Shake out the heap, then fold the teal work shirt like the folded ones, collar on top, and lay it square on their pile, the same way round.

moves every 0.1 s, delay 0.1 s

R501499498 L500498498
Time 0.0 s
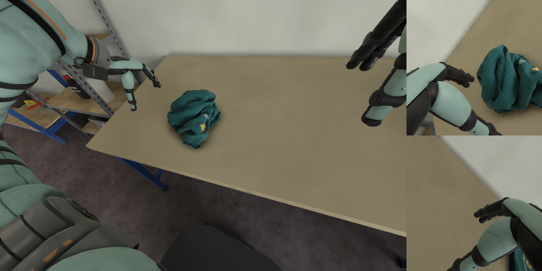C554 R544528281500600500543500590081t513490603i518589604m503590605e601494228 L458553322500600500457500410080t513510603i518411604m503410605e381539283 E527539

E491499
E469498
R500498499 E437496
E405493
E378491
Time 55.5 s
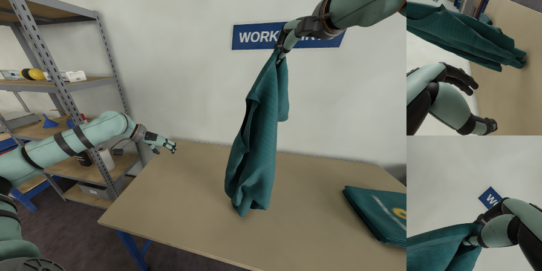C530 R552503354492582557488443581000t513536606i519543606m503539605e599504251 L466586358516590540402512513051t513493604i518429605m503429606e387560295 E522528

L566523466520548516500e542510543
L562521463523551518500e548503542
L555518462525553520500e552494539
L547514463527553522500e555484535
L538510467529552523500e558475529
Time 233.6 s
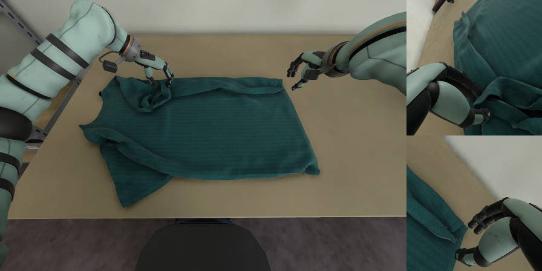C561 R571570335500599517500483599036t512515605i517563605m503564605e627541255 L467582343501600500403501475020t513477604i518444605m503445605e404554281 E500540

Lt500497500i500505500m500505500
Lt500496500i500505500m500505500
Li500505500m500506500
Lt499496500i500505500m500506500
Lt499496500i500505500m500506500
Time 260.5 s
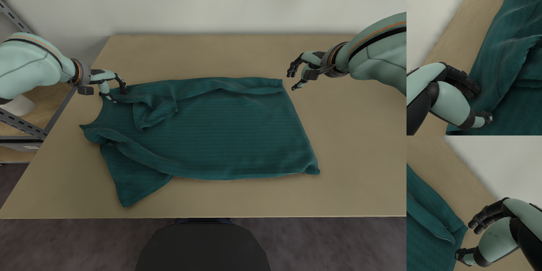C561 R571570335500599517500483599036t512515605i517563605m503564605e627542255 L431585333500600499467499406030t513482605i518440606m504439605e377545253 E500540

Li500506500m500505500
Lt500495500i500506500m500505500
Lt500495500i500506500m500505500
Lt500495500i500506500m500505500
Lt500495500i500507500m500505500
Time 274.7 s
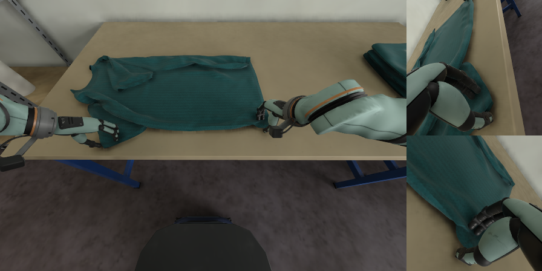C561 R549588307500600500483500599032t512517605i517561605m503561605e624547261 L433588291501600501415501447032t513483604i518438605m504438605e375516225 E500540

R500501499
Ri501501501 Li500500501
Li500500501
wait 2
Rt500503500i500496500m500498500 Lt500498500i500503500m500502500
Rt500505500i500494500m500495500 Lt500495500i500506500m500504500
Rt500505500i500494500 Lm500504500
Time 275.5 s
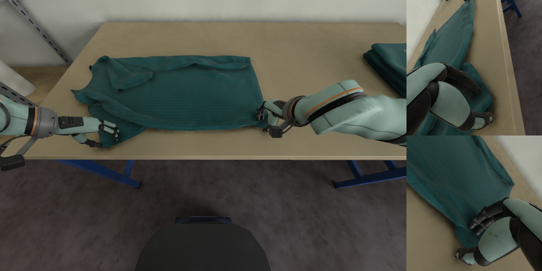C561 R549587307500600500483500599032t512517605i518561606m503561605e624547261 L433588292501600501415501447031t513483604i518439606m504439605e375516225 E500540

Rt500505500i500494500m500495500 Lt500496500i500506500m500504500
Rt500505500i500494500m500495500 L499500498t500496500i500506499m500504500
R501500499i500494500m500495500 Li500506499m500504500
Rt500504500i500493500m500495500 Lt500496500i500506500m500504500
R500501498t500505500i500493499m500495500 Lm500504500
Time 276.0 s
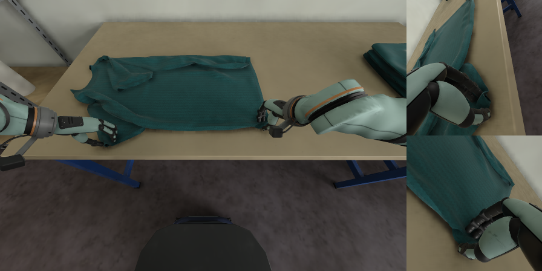C561 R549587307500600500483500599016t513524605i518553606m503554605e624547260 L433588292501600501415501447018t513477604i518447605m504445605e375516225 E500540

R500501498t500505500i500493499m500495500 Lt500496500i500504500m500504500
Rt500505500i500494500m500496500 Lt500496500i500505500m500504500
Rt500505500i500495500m500496500 L499501499t500496500i500505500m500504500
Rt500506500i500494499m500496501 Lt500496500i500505500m500504500
Rt500507499i500493498m500495500 Lt500496500i500505500m500504500
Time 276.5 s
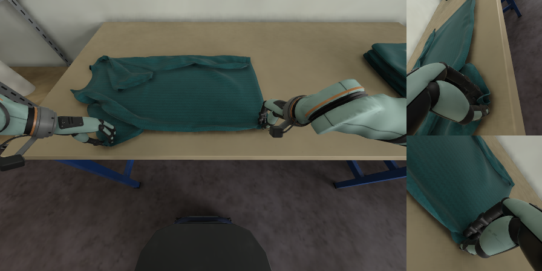C561 R549587307500600500483500599004t513529605i518545606m503547605e624547261 L433588292501600501415501447007t513472604i518454605m504451605e375516225 E500540

Rt500508499m500495500 Lt499495500i500505499m500504500
Rt500504499i499496499m500494500 L499500498t499495500i500506499m500504501
Rt501512496i498493497m500497498 Lt500493499i500502499m500505500
Rt503527489i497484492m501492495 L500501499t500498499m500505500
Rt505539480i496477487m501489493 L500501499m500506500
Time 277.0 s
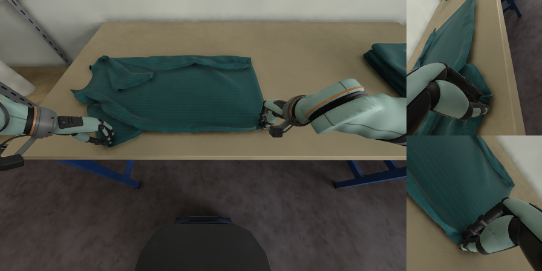C561 R549587307500600500483500599000t512529606i518542605m503542606e624547261 L433588292501600501415501447001t513470606i518457606m504456606e375516225 E500540

R500500499t506541477i496475485m501487493 Lt501489496i499506498m500503498
Lt502474490i498514494m500506496
Lt504463481i497522488m501509493
Lt505462479i497523487m501511493
R501501499
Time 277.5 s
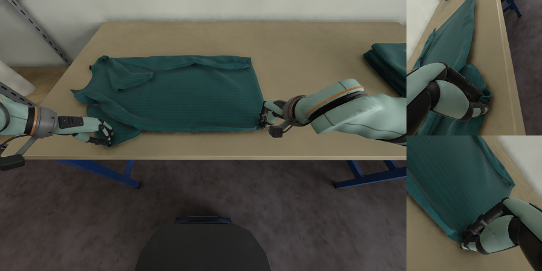C561 R549587307500600500483500599000t512531606i518542606m503543606e624547261 L433588292501600501415501447000t513469605i518458605m503458605e375516225 E500540

hold
L500500499
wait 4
L500501499
hold
hold
R500500500 L499498497500501501500
R500498500 L498495495
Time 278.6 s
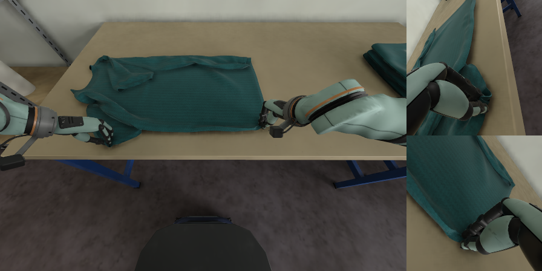C561 R549587307500600500483500599000t512531606i518542606m503543606e624547261 L433588292501600500415501447000t513469605i518458605m504458605e375516225 E500540

R501495500 L497491493500502500500
R501493499 L495488490500504500500
R500492499 L494488486500505500500
R500491499 L493490484499506500500
R500492500 L492493483499507501500
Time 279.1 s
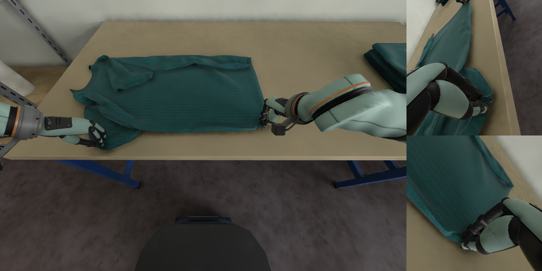C561 R549585307500600500483500599000t512531606i518542606m503543606e624545260 L431583287500600500412500452000t513469605i518457606m504458605e377509219 E500540

R500493501 L492495483500507500500
R500494501 L492496484500506500500
R501495501 L493497485499506500500e499502490
R501496500 L495498488499504500500e497505493
R500497500 L497499491500503500500e498504496
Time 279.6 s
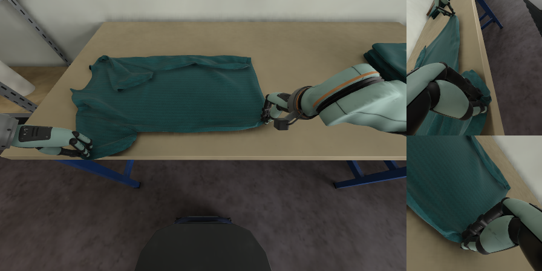C561 R549582308500600500483500599000t512531606i518542606m503543606e624544261 L427581279500600500407500463000t513469605i518457606m504458605e379506211 E500540

L498499495
hold
hold
hold
hold
R501497499 L499497493499502501500
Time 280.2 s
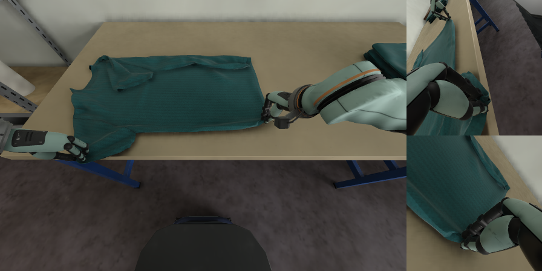C561 R549582308500600500483500599000t512531606i518542606m503543606e624544261 L426581277500600500406500466000t513469605i518457606m504458605e379506209 E500540

R501496499501500499500 L498494489e501500492
R501495499500501499500 L498487494500498500500e500502490
R501494500499502500500 L498481501500493500500e500502491
R500494503498502500500 L499477509500490500500e498505496
R500494505498503500500 L500474516500488500500e495508502
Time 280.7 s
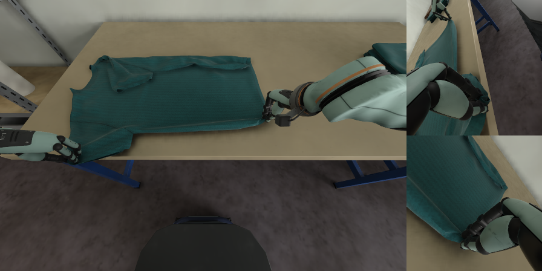C561 R549580308500600499484501599000t512531606i518542606m503543606e624543261 L425576275499600499407499463000t513469605i518457606m504458605e380506204 E500540

R501494506498503500500 L501474520500488500500e495505508
R501494506498503499500 L501475521501488500500
R501495507497503499500 L502478523501488500500
R500495507497503500500 L502480525500487500500
R500494509497501500500 L501483527500486500500
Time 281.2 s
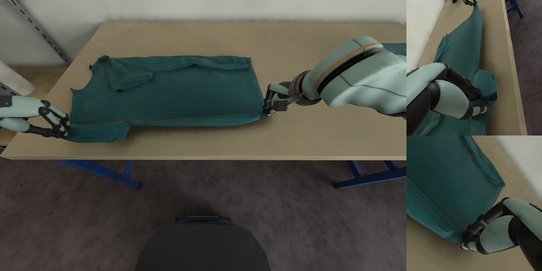C561 R549577312501600494490506599000t512531606i518542605m503543606e621541265 L425563286499600499418499443000t513469605i518457606m504458605e379508208 E500540

R501494510497500500500 L500485529500486501500
R501495510497500500500 L501487530499487501500t505463479
R500496510497500500500 L501488530499488501500
R500495511497500499500 L500490530500487501500
R501495511498500499500 L500491531500487501500
